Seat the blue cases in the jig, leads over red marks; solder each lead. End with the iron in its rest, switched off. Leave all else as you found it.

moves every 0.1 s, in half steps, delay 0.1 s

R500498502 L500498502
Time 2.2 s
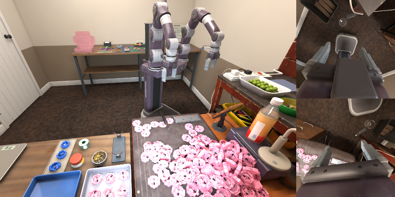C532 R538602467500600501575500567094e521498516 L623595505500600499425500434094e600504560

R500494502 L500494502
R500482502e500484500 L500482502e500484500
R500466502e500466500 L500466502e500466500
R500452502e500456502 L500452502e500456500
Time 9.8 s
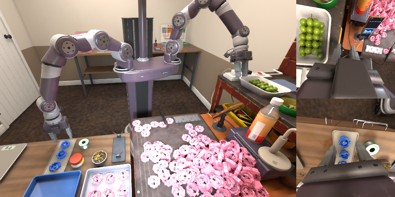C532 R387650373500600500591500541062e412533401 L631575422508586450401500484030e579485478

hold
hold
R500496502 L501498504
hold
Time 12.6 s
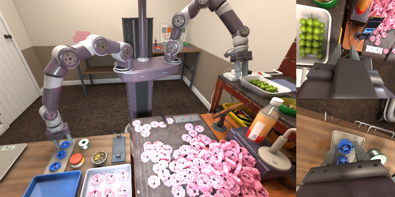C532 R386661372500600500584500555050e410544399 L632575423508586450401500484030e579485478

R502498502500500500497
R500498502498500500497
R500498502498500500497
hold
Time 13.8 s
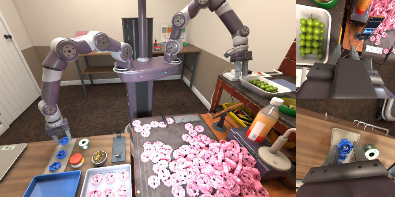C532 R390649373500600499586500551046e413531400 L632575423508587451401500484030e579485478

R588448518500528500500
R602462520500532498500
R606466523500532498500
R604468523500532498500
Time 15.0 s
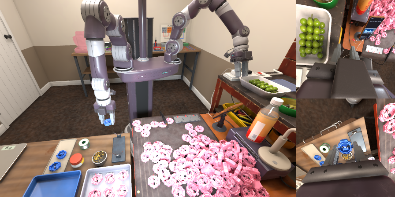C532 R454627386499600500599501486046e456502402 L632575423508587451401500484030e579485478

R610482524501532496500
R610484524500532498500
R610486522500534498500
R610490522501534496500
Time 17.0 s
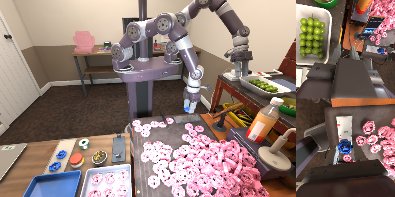C532 R567625408499600499523500403046e524515428 L632576423508586450401500484030e579485479

R557534513500518498500
R529534507
R510522502
R500510500
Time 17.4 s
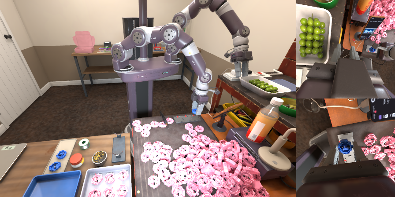C532 R574631410499600500515500401046e529524429 L632576423508586450401500484030e579485479

hold
hold
hold
hold
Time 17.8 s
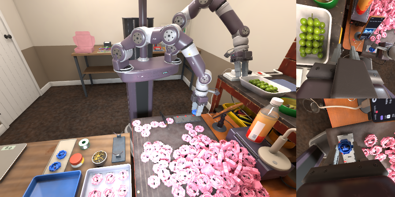C532 R574632410500600500515500401046e529524429 L632576423508586450401500484030e579485479

hold
hold
R496498499
hold
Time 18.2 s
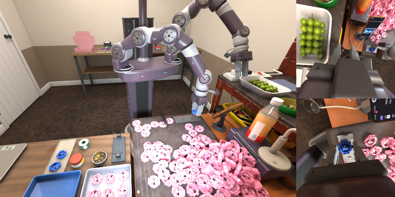C532 R574632410500600500515500401046e529524429 L632576423508586450401500484030e579485479

hold
R498498502
hold
hold
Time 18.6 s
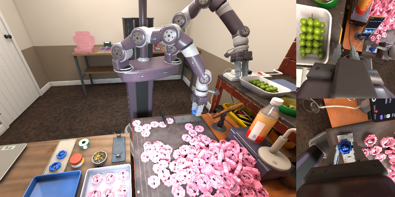C532 R574632410500600500515500401046e529524429 L632576423508586450401500484030e579485479

hold
hold
hold
R500510498501500494500
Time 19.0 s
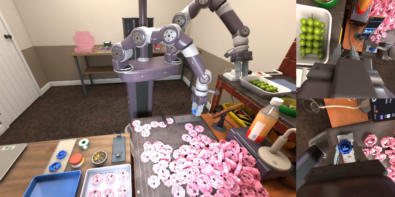C532 R574632410500600500515500401046e529524429 L632576423508586450401500484030e579485479

R501520496502502490500
R499530494502502488500
R501532494502500488500
R501524496
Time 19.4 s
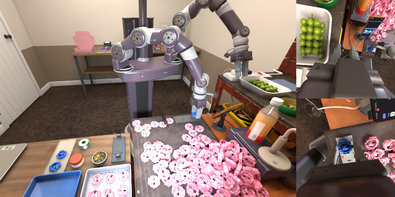C532 R575638408507600501514500401046e529527426 L632576423508586450401500484030e579485479

R498514500
R496506499500500498500
R494502497
R495498495500500500500
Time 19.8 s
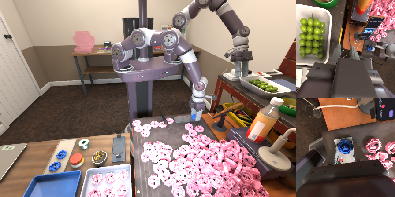C532 R574640408508600501514500401046e529529426 L632576423508586450401500484030e579485479

R493498495497500504500
R496500499498500510500
R498502502497500516509
hold
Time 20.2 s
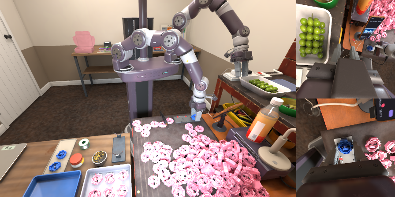C532 R574640408502600501515500401054e530531426 L632576423508586450401500484030e579485479

R498500502497500504500
hold
hold
hold
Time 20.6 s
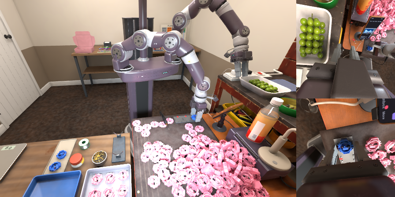C532 R574641408500600500515500401055e531531427 L632575423508586450401500484030e579485479

R498478502
R494456501
R481432495
R460424485500498500507
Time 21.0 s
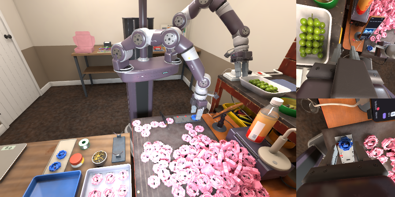C532 R572633407500600499514499401055e528524427 L632576423508586450401500484030e579485479

R431440475500496500500
R406470465500494500500
R393490461502494502500
R391496460502494502500
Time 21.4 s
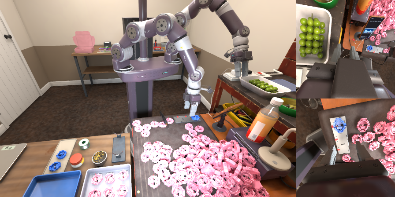C532 R555625401501600500518500402062e518511423 L632575423508586450401500484030e579485479

R391498460500494502500
R391500460498494502500
R389500460500494502500
R389498460500494502500
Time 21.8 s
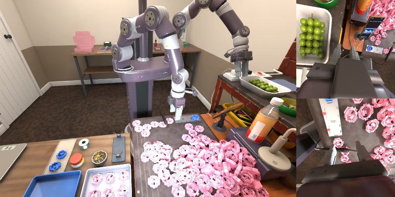C532 R533624392501600500522500403062e507506416 L632575423508586450401500484030e579485479

R389498458500492502500
R391498458500492502500
R389500460500494502500
R389500460498494502500
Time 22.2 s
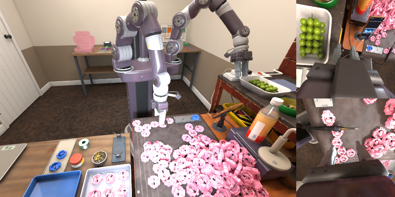C532 R513624385501600500527500404062e497504410 L632576423508586450401500484030e579485479

R391498460498494502500
R399498463500494502500
R418500471
R443500479500498502500
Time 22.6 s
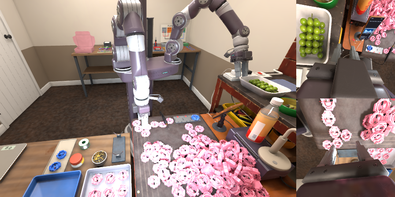C532 R491624376501600500531500405062e481502403 L632575423508586450401500484030e579485479

R469498489
L500498502
hold
hold
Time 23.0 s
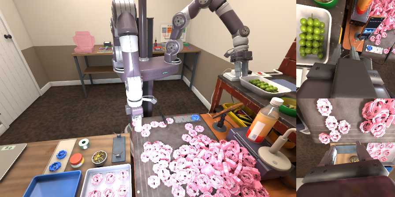C532 R487624375500600500532500405062e478502402 L632575423508586450401500484030e579485479

R498500502
hold
B499496500
B496486500
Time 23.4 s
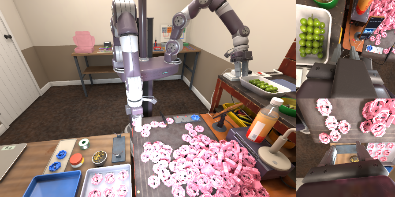C532 R487624375500600500531500405062e478502402 L632576423508586450401500484030e579485478

B492476500
B492474500
B495484500
hold
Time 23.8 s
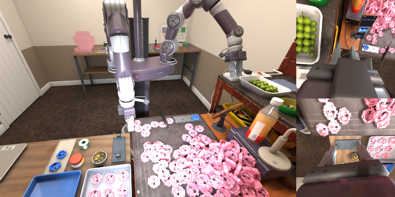C532 R476624374501600500531500405062e468502401 L620574421509586450401501484030e569485477

hold
hold
hold
hold
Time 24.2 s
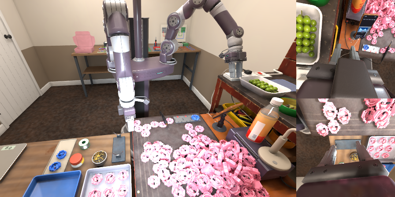C532 R478624374500600500532500405062e469502401 L623576422508586450401500484030e570485477

hold
hold
hold
hold
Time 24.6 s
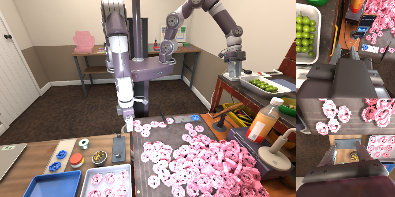C532 R477624374500600500531500405062e469502401 L622575422508586450401500484030e570485477

hold
R483502495
R463506488500498500500
R439512478500496500500
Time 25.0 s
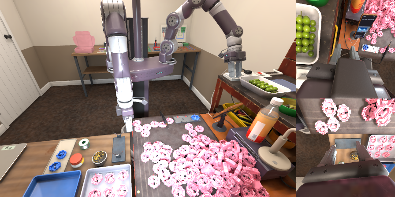C532 R474625372500600500532500405062e467503400 L622575422508586450401500484030e570485477

R420518471500494500500
R408520467
R404520466498496502500
R402522466498494502500
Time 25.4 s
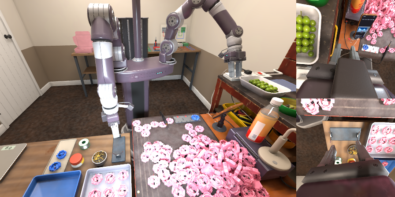C532 R456629366501600500535500406062e454508394 L622575421508586450401500484030e570485477

R402522466500494502500
R400520466500494502500
R400520464500494502500
R402520464498494502500
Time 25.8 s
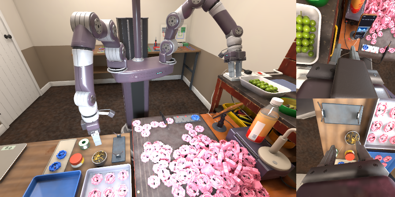C532 R436634358501600501540500408062e441515390 L622575421508586450401500484030e570485477

R404522466498494502500
R404520466500494502500
R402520466500494502500
R402520464498494502500
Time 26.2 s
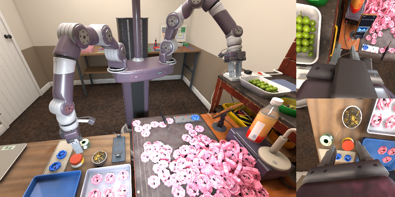C532 R416639351501600501544500410062e428524388 L622575421508586450401500484030e570485477

R402520464497494504500
R404522466499494504500
R410524467500496502500
R431534475498496502500
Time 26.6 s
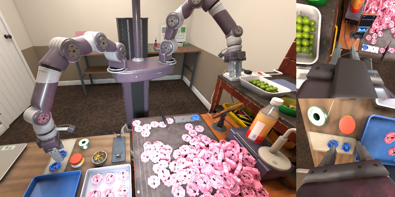C532 R396644343501600501547500412062e418537387 L622575421508586450401500484030e570485477

R454542484
R479534493
R494520497
hold
